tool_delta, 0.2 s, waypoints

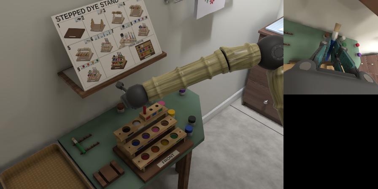R -93 749 895, -22 65 73, 85 -24 47, 13. Base. Camera 976, -3 63 77, 100 4 0

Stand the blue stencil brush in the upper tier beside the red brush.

R509532484501511505487 B500500500
